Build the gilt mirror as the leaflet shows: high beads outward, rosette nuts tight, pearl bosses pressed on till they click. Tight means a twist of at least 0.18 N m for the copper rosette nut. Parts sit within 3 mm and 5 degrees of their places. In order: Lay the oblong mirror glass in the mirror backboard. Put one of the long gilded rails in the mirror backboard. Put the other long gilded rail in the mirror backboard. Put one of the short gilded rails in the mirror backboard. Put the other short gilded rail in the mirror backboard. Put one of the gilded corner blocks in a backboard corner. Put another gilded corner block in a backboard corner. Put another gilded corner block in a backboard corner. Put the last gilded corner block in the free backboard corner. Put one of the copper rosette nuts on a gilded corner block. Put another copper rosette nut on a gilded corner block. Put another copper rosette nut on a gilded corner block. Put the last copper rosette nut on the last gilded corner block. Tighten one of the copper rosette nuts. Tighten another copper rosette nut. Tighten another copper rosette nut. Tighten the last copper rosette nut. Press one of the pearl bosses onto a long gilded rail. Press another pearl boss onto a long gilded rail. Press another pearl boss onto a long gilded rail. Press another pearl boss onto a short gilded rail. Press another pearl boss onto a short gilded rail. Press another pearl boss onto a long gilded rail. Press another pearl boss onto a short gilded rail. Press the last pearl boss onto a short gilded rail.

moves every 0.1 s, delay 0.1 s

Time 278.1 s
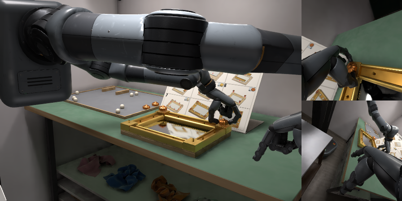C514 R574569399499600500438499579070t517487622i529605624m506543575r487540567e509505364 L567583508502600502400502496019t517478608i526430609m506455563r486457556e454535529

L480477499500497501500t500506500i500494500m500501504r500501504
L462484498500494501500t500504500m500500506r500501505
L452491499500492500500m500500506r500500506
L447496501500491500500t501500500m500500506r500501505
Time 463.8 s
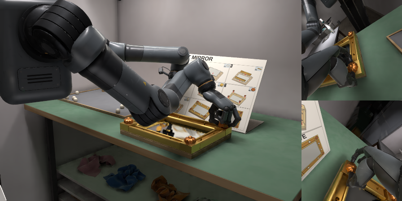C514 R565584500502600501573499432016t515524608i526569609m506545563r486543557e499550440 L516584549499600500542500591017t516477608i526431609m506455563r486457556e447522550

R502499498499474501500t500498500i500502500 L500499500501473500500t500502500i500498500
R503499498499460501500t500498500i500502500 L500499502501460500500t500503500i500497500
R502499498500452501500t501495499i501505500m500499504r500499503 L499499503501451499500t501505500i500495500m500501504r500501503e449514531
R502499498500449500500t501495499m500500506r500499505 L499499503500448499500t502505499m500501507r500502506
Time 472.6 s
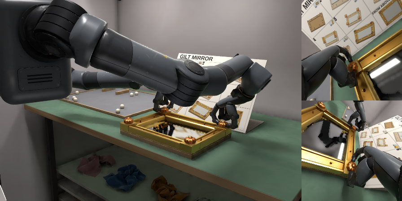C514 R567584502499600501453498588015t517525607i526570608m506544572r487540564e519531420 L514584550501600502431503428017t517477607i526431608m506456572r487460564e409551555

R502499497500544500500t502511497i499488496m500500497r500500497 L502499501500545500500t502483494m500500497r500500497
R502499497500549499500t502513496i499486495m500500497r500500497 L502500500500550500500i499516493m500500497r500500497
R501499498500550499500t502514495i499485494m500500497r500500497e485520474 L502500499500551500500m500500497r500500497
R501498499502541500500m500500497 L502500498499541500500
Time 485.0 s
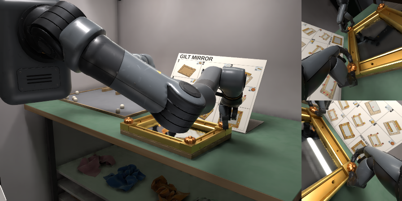C514 R567584501500600503531498595014t515526607i526568609m506545563r487542557e515539400 L515584549501600500410501543017t517476608i526431609m506455563r486458557e405531570

R502500499500516500500
R502499499500511500500
R503499499499508500500
R503500499499507500500
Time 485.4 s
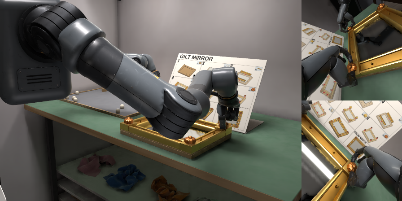C514 R567584501500600503550497587014t514526607i526568609m506545563r487542557e512542399 L515584549501600500410501543017t517476608i526431609m506455563r486458557e405531570

R500500500500498500500 L500500500500500500500
hold
hold
R500500500500500500500
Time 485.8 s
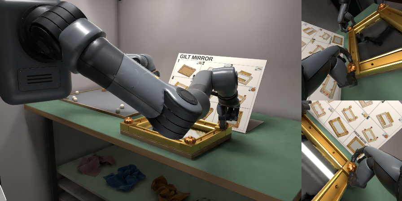C514 R567584501500600503549498587014t515526607i526568609m506545563r487542557e512542399 L515584549501600500409501542016t516476608i526431609m506455563r486458557e405531570

Rt507516494 L501500500
R501500499500502500500
R503499498500507500500
R503499498500511500500
R503499498500512499500
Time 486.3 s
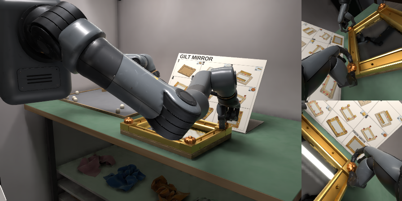C514 R567584501500600503556498583014t515526607i526568609m506545563r487542557e512543400 L515584549501600500409501542016t516476608i526431609m506455563r486458557e405531570

R503499498500510499500
R500500500500500500500 L500500500500500500500
hold
hold
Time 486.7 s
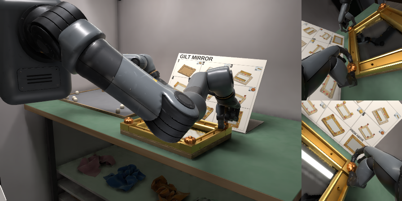C514 R567584501501600503558497581014t515526607i526568609m506545563r487542557e511544400 L515584549501600500409501542016t516476608i526431609m506455563r486458557e405531570

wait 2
Lt500483493i499514494
Lt500492497i500507498
Lt500501500i500501500
Li500499500
Lt500502500i500498500
Lt500502500i500497500
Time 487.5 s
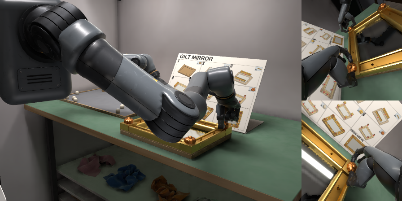C514 R567584501500600503558497581014t516526607i526568609m506545563r487542557e511544400 L515584549501600500409501542018t516477608i526430609m506455563r486458557e405531570

Rt507516494 Lt500504500i500496500
Lt501507501i501493500m500501505r500501504
Lt501505500i501495500m500500506r500502506
Lm500500506r500502506
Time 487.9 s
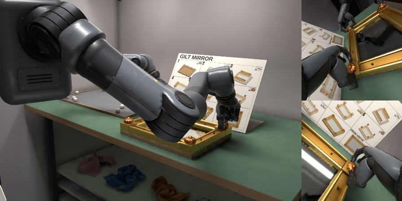C514 R567584501500600503558497581015t516525607i526568609m506545563r487542557e511544400 L515584549501600500409501542027t516483608i527424609m506456566r487459559e405531570

Lm500500506r500501505
Lm500501505r500500504
Lm500501504
L500495500
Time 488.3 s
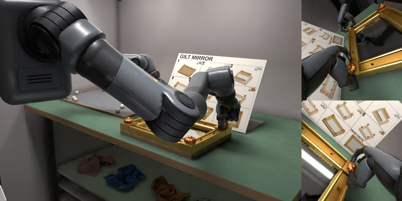C514 R567584501500600503558497581015t516525607i526568609m506545563r487542557e511544400 L515584549501600500409501542028t517484608i527423609m506456573r487460566e405531570

L500486500m500500501
L500479500
L500477500
L500483500
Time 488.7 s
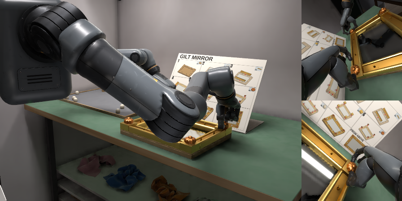C514 R567584501500600503558497581015t516525607i526568609m506545563r487542557e511544400 L515577549501600500409501542028t517484608i527423609m506456575r487460566e405529571

L500492500
hold
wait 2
Rt508516494 Lt500502504i500497506
Lt500510512i501487513
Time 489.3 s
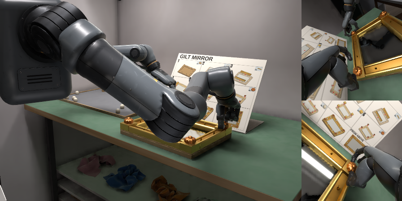C514 R567584501500600503558497581015t516525607i526568609m506545563r487542557e511544400 L515574549501600500409501542029t517485609i527422611m506456575r487460566e405527571

Lt500520514i502478513
Lt500523509i501481507
Lt501518502
Lt500509499i500495499
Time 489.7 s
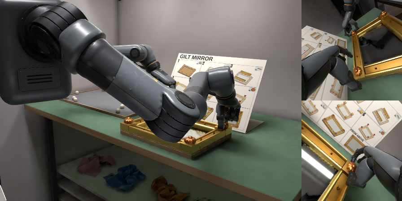C514 R567584501500600503558497581015t517525607i526568609m506545563r486542557e511544400 L515574549501600500409501542063t517507623i529399624m506456575r487460566e405527571

Lt500504499
hold
Li500499500
Rt504508497i499491496 L497496504t500488502i499511502
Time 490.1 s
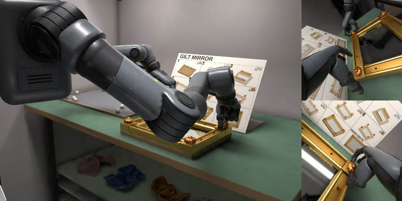C514 R567584501500600503558497581015t517525607i526568609m506545563r487542557e511544400 L515574549501600500409501542071t517513622i529395623m506456575r487460566e405527571

Rt499500500i500499500 L492491510t500482502i498517502
Rt500499500i500501500 L483490520t500484501i499515501
Rt501498500i500501500 L474494531t500489500i499511500
R500494500t501498500i500501500 L467498537t500489500i499511500
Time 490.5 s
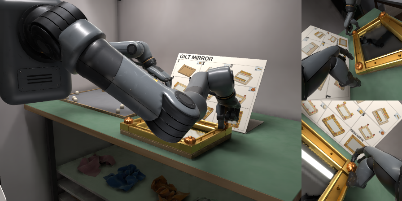C514 R567584501500600503559497581017t516524607i526571609m506545563r487542557e511544399 L510571556501600500409501542045t517495624i527412625m506456575r487460566e401525573

R500482500t501497500i500502500 L464500539t500486500i499511500
R501466499t501493501i501507499m500499504r500499504 L463500538t500488500i499511500e468482503
R501455497t501493500m500500506r500499505 L461500537t500492500i499511500
R503449492499501501500t500496500i500504500m500500506r500499505 L460500535t500494500i500506500
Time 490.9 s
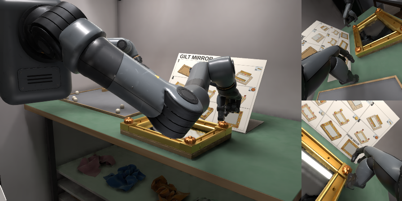C514 R567574500501600503559497581025t517518608i527575609m506544566r487541559e513542399 L493571573502600500409501542023t517481624i526426625m506456575r487460566e386519575

R505449485498501502500m500500506r500499505 L459500534t500500499i500505499
R508453477497502502500m500500505r500499505 L459500533t501491498i499512497m500500498r500500498
R510458469496502502500i500499500m500500504 L458500532500499501500t500501500i500501500m500500501r500500501
R510465462496503503500 L457501531t500494499i500504499m500500499r500500499
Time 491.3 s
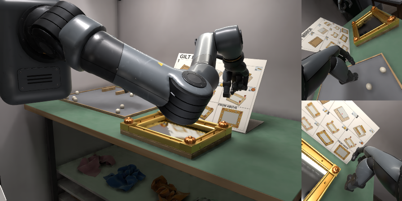C514 R570552492498600500561501579028t517516608i527578609m506544573r487540566e517533396 L475571588501600500409501542012t517475623i525437624m506456574r487460565e372511573

R511472456495504504500 L456501529t499502501i500494501m500500501r500500501e478479493
R511479452494504504500 L454500528e481477493
R510485449494504505500 L454500527e484476492
R508490448495504505500 L453501525
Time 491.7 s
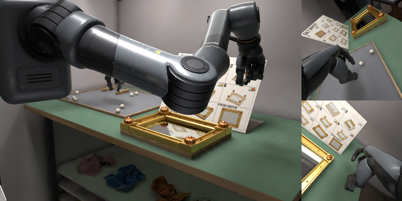C514 R574541472493600493565510575028t517516608i527577609m506544574r487540566e517525387 L455571601501600500409501542015t517476624i525432625m506456575r487460566e362502570

R507493447495504505500 L453500524
R506495447494504505500 L452500522
R505498447494504505500 L451501521
R503500446494504505500 L450501520
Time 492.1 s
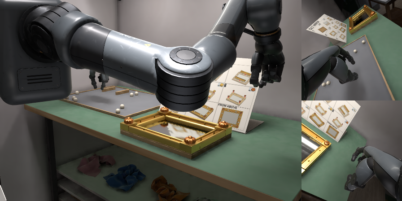C514 R576538448485598486568520570028t517516608i527577609m506544574r487540566e514520375 L434571612501600501409500542016t517476624i525431625m506456575r487460566e357491567

R501501446494504505500 L450501518
R499500446494504505500 L451505515
R498500447494505505500 L453513513500499500500
R497500448495505506500 L463520510
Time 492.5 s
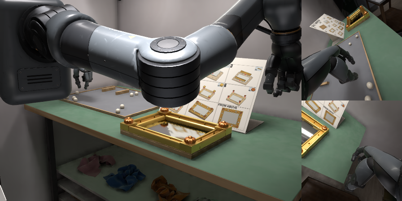C514 R576538424477595480571531564028t517516608i527577609m506544574r487540566e507515364 L412572619501600501409500542016t517476624i525431625m506456575r487460566e356484564

R495500449495504506500 L479524505
R494500455495503505500 L492519502
R495501465496503504500 L498509500500500501500
R498501478e493494493
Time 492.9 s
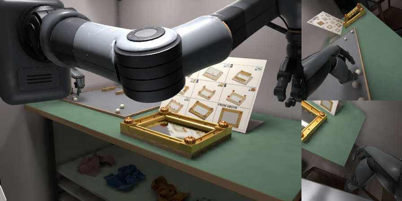C514 R573538403468592475572540557028t517516608i527577609m506544574r487540566e500512356 L404581622501600500409501541016t517476624i525431625m506456575r487460566e354490565

R499500491499501501500
hold
R500500501
hold
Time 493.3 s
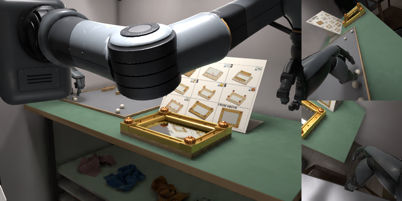C514 R573538399467591475572542555028t517516608i527577609m506544574r487540566e498510354 L404581622500600500409500541016t517476624i525431625m506456575r487460566e354490565

hold
L500499500
L499498500
hold
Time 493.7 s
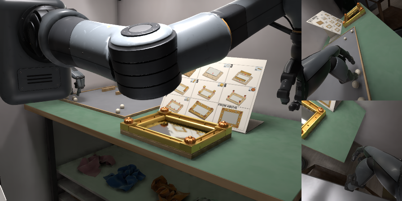C514 R573538399467591475572542555028t517516608i527577609m506544574r487540566e498510355 L404581622500600500409500541016t517476624i525431625m506456575r487460566e354490565

hold
hold
L501504501e502503502
L501508503500501500500
L501511502
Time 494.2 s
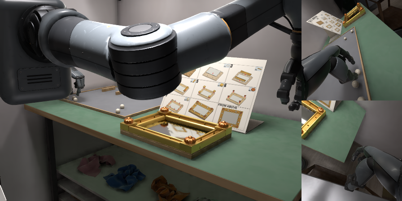C514 R573538399467591475572542555028t517516608i527577609m506544574r487540566e498510355 L403581622500600500409500541016t517476624i525431625m506456575r487460566e354490565

L500513501
L500512500
L500509500
L500506500
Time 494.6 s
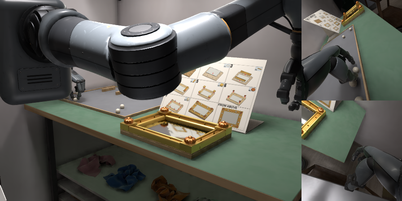C514 R573538399467591475572542555028t517516608i527577609m506544574r487540566e498510355 L404587622500600500409500542016t517476624i525431625m506456575r487460566e354496566

L500504500
hold
hold
hold
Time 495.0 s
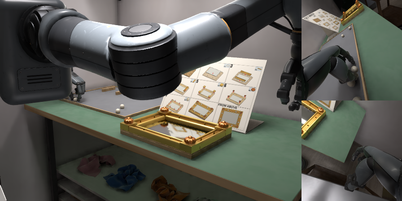C514 R573538399467591475572542555028t517516608i527577609m506544574r487540566e498510355 L404589622500600500409500542016t517476624i525431625m506456575r487460566e354498566

Lt500493500i499504500
Li499510500
Lt500494500
Lt500495500i499505500
Lt501497499i500501499
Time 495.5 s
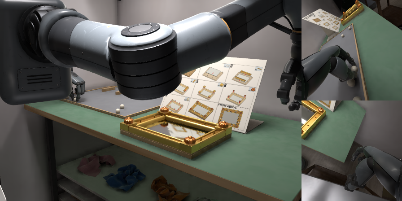C514 R573538399467591475572542555028t517516608i527577609m506544574r487540566e498510355 L404588622500600500409500542007t516471624i525439625m506456575r487460566e354498566

Lt501493498i499505498m500500498r500500499
Lt501490497i499509497m500500497r500500497
Lt501490497i499510497m500500497
Lt502490497i499510496m500500497r500500497
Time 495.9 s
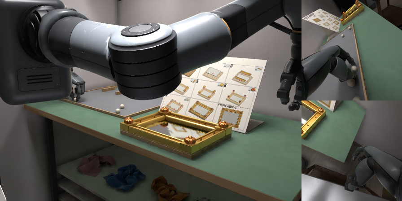C514 R573538399467591475572542555028t517516608i527577609m506544574r487540566e498510355 L404588622500600500409500542005t516469623i525439625m506456572r487460564e354498566

Li499510497m500500497r500500497
Lm500500497r500500497
Lt502494499i499507498m500500497r500500497
L500494500t502497500i499504499m500500497
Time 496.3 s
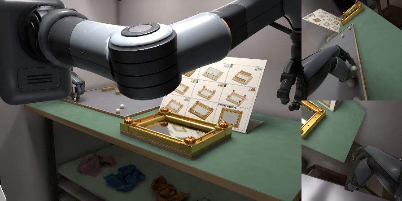C514 R573538399467591475572542555028t517516608i527577609m506544574r487540566e498510355 L404588622500600500409500542004t516468623i525439625m506456569r487460561e354498566

L500482500r500499499
L504469499
L512460497t502495499
R500500499 L525463494
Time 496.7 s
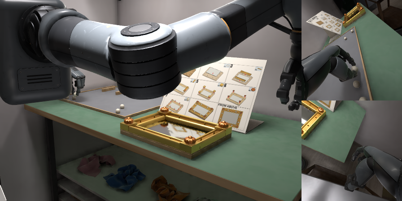C514 R573538399467591475572542555028t517516608i527577609m506544574r487540566e498510355 L405579622500600501409500542005t516469624i525439625m506456566r487459559e354491565

L539475490i499505498m500500501
L547488486r500500501
L550496485
L550499483
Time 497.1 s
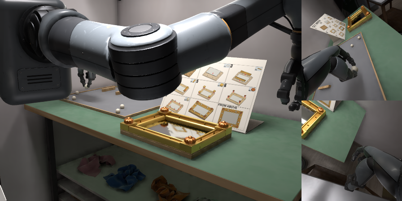C514 R573538399467591475572542555028t517516608i527577609m506544574r487540566e498510355 L422569617500600500409500542005t517469624i525439625m506456567r487459560e357484565

L550499481500500500500
L550499480t501493498i500506498r500500499
L549499478t501492498m500499499r500499498
L548500477t501491498i499508498m500499498
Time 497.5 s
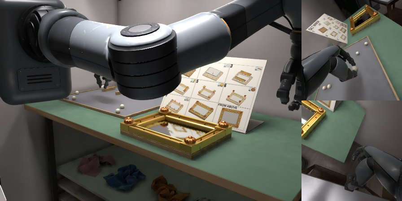C514 R573538399467591475572542555028t517516608i527577609m506544574r487540566e498510355 L445569608499600500409500541005t517469624i525439624m506456567r487459560e358495568

L547500475t501491497i499509497m500500497r500499498
L547500474t502490497i499510497m500500498
L546499473
L545499471m500499499r500500499
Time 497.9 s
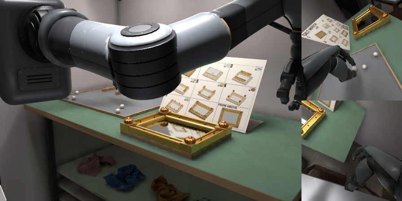C514 R573538399467591475572542555028t517516608i527577609m506544574r487540566e498510355 L466569597500600500409500541004t516468623i525439625m506456564r486457557e366506572

L544500470
L543500469
L542499467e528513504
L541499466e530511503
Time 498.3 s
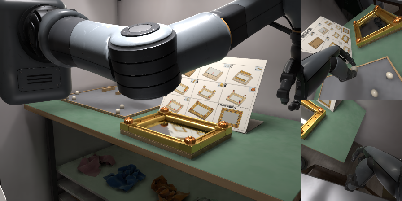C514 R573538399467591475572542555028t517516608i527577609m506544574r487540566e498510355 L486569584500600500409500541004t516468623i525439625m506455564r486458557e377515574

L539499465
L538500464
L538500463
L537500463
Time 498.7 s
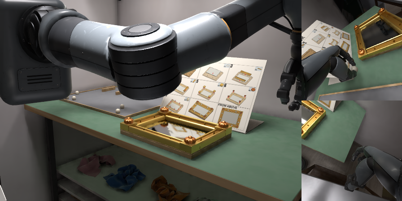C514 R573538399467591475572542555028t517516608i527577609m506544574r487540566e498510355 L503569568500600500409500541004t516468623i525439625m506455564r486458557e392520575

L536499461
L534499459
L533500459
L530505460
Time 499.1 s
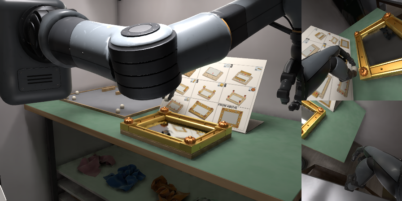C514 R573538399467591475572542555028t517516608i527577609m506544574r487540566e498510355 L519569550500600500409500541004t516468623i525439625m506455564r486458557e408525572

L526511463
L518517474
L508523489
L501520498
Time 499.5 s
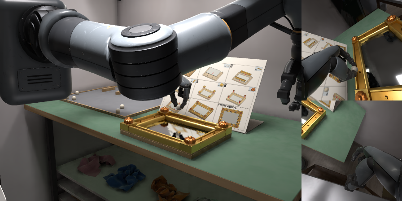C514 R573538399467591475572542555028t517516608i527577609m506544574r487540566e498510355 L529575536500600500409500541004t516468623i525439625m506455564r486458557e420530566

Lt503494499i499507498
L499502501t503497500i500505499m500501501r500500501
Lm500501502r500500502
L500500500t502496499m500501503r500501502
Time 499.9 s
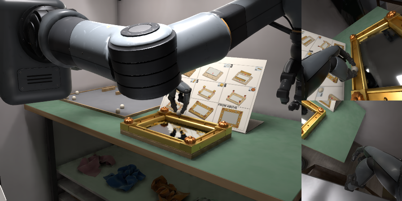C514 R573538399467591475572542555028t517516608i527577609m506544574r487540566e498510355 L529579537501600500409501541006t517469624i525439625m506455564r486458557e420532565

Li500504498r500501502
hold
L500500501
hold
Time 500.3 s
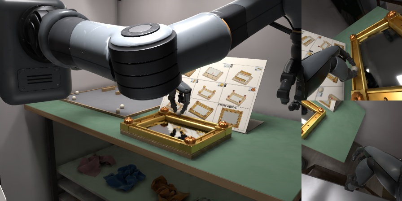C514 R573538399467591475572542555028t517516608i527577609m506544574r487540566e498510355 L529579537501600500409501541005t518469624i525439624m506456567r487459559e420532565

hold
hold
L500501500
L501502500
L501503500
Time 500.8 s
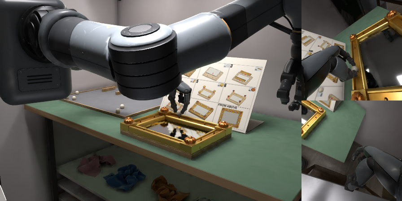C514 R573538399467591475572542555028t517516608i527577609m506544574r487540566e498510355 L530579537501600500409501541005t518469624i525439624m506456567r487459559e420532565

L501503500t500496499m500500501r500500501
L500503500
L500503500
L500503500
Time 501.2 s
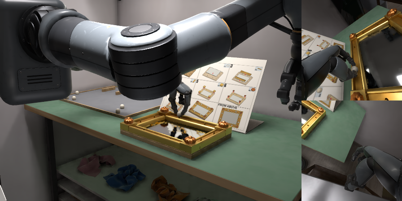C514 R573538399467591475572542555028t517516608i527577609m506544574r487540566e498510355 L530581537501600500409501541005t517469624i525439624m506456567r487459560e421533564

L500503500
L500503500
L500502500
L500502500
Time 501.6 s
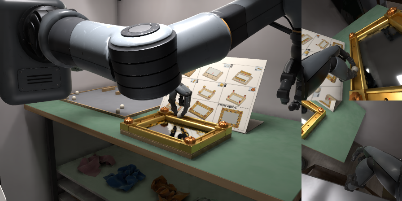C514 R573538399467591475572542555028t517516608i527577609m506544574r487540566e498510355 L530582537501600500409501541005t517469624i525440624m506456568r487458560e421533564

L500503500
hold
Lt501494498
Lt501493498i500505499m500500499r500500499
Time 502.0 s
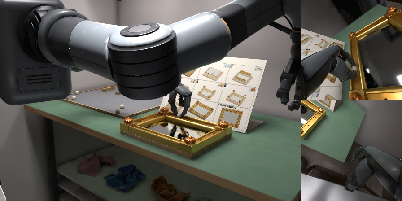C514 R573538399467591475572542555028t517516608i527577609m506544574r487540566e498510355 L530583537501600500409501541005t517470624i525440624m506456568r487458560e421533564

Lt501492498m500500498
Lt501491498i499507498r500499498
L500502500t502485496i499513496
L500503500t503477492i498520491
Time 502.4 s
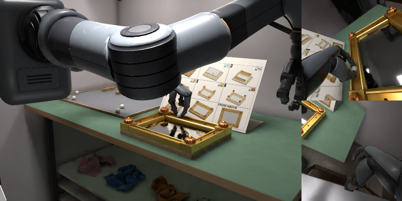C514 R573538399467591475572542555028t517516608i527577609m506544574r487540566e498510355 L530583537501600500409501541005t516469623i525440624m506456566r487458559e421533564

L500505501i498520491m500499499r500500499
L500506501m500499498
L500507501t506478493i499518493r500500499
L500508501i499517493
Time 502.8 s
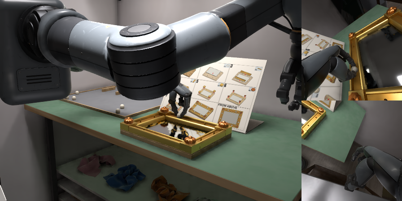C514 R572538399467591475572542555028t517516608i527577609m506544574r487540566e498510355 L530583537501600500409501542003t514468623i524442624m506455564r487458558e421534564

L500508501t507479493
Lt507480494i499515494
Lt506481494i499514494
Lt506482495r500499499
Li499513495
hold
